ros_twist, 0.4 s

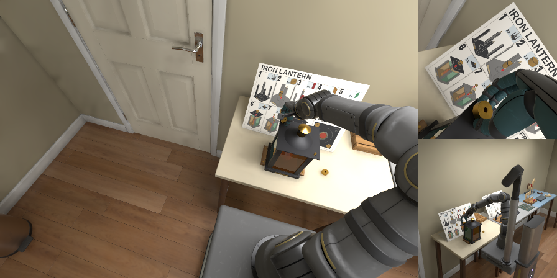R 526 29 192, -2 -1 -100, 98 19 -2, 17, tips 9 25 104, 20 55 104, 5 55 104. Base. Head 16 56. Camera 6 177 748, 54 15 -83, 28 -96 0

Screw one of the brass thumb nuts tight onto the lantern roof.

twist: {linear: {x: 0.004, y: 0.001, z: 0.006}, angular: {x: 0.01, y: -0.03, z: -1.94}}
gripper: {position: 0.003}
thumb: {thumb_x: -0.007, thumb_y: 0.006, thumb_z: -0.003}
index: {index_x: -0.003, index_y: -0.006, index_z: -0.004}
middle: {middle_x: 0.000, middle_y: -0.004, middle_z: -0.002}
cmd_vel: {linear: {x: 0.000, y: 0.000}, angular: {z: 0.000}}
head: {pan: 0.00, tilt: 0.00}
